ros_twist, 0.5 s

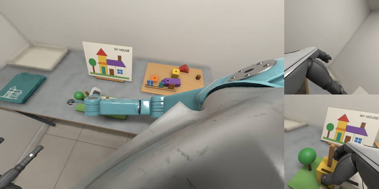R 536 -4 86, 41 37 -83, 67 -74 0, 44, tips 15 15 124, 21 75 125, 3 75 126. L 367 231 277, 69 -73 -1, -71 -66 -25, 96, tips 15 12 123, 21 -106 124, 4 -106 125. Base. Head -38 58. Camera 99 -43 642, 42 -33 -85, -62 -79 0

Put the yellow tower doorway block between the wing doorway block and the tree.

right_twist: {linear: {x: 0.000, y: 0.000, z: -0.003}, angular: {x: 0.00, y: 0.00, z: 0.00}}
right_gripper: {position: 0.055}
right_thumb: {thumb_x: -0.004, thumb_y: -0.061, thumb_z: 0.010}
right_index: {index_x: 0.001, index_y: 0.044, index_z: 0.007}
right_middle: {middle_x: -0.001, middle_y: 0.032, middle_z: 0.005}
left_twist: {linear: {x: 0.000, y: 0.000, z: 0.000}, angular: {x: 0.00, y: 0.00, z: 0.00}}
left_gripper: {position: 0.096}
left_thumb: {thumb_x: 0.000, thumb_y: 0.000, thumb_z: 0.000}
left_index: {index_x: 0.000, index_y: 0.000, index_z: 0.000}
left_middle: {middle_x: 0.000, middle_y: 0.000, middle_z: 0.000}
cmd_vel: {linear: {x: 0.000, y: 0.000}, angular: {z: 0.000}}
head: {pan: 0.00, tilt: 0.00}
